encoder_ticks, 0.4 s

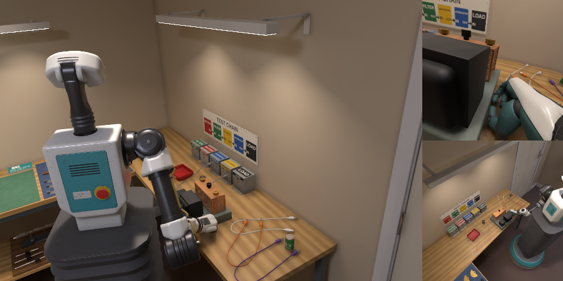R joints -41 12 99 -63 -38 133, 237 -358 13, 51 -1 -86, 32 -93 20, 0, tips 18 37 106, 18 61 110, 7 43 74, -10 40 66, -21 39 60. Torso joints 458. Base. Camera -980 -288 997, 91 -9 -41, -12 -99 -6
1584,2182,3180,1336,1615,3566,0,18,37,106,18,61,110,7,43,74,-10,40,66,-21,39,60,458,0,0,2048

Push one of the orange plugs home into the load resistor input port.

1618,2171,3175,1357,1614,3523,0,21,38,106,19,57,108,7,43,74,-10,40,66,-21,39,59,459,0,0,2048
